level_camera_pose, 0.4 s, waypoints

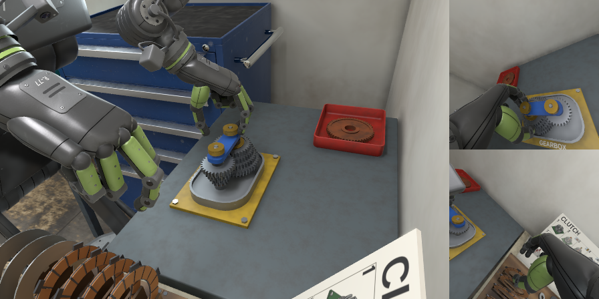R -131 218 250, 1 100 0, 97 -1 -24, 44, tips 15 17 125, 24 76 126, 6 76 125, -10 40 66, -22 39 60. L -29 300 501, -1 100 0, -100 0 -9, 47, tips 15 -17 124, 25 -80 126, 6 -77 125, -10 -40 66, -22 -39 60. Base. Camera 410, -5 57 82, 100 8 0
R467555312501600500597499476044t500500500i500500500m500500500r500500500l500500500 L493575375499600500400500491047t500500500i500500500m500500500r500500500l500500500 B500500500

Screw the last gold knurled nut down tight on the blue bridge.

R467555313501600500597499476045i500501500m500501500 L490575369499600500400499491032t501500500i499508499m501503500l501500500
